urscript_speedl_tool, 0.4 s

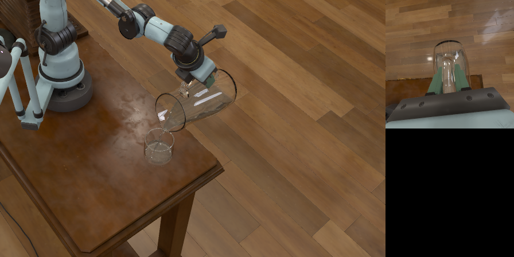R 116 748 778, 37 84 39, 72 0 -69, 25. Camera 947, 9 77 63, 99 -12 0

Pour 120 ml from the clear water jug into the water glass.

speedl(in_tool([0.000, 0.002, -0.006, 0.00, 0.05, -0.01]), a=5)
rq_move(255)
